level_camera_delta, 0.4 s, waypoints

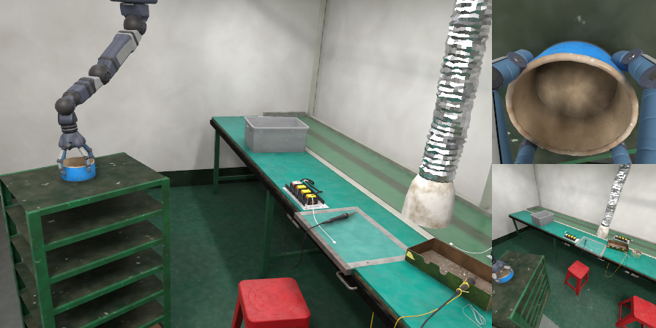R -662 614 1535, 9 100 1, -87 7 48, 122, tips 0 -67 147, 64 -1 147, -1 71 147, -74 -1 147. Base. Camera 849, 2 34 94, 100 -6 0

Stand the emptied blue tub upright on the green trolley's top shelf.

R500501500500500500501t500499500i501500500m500501500r499500500 B500500500
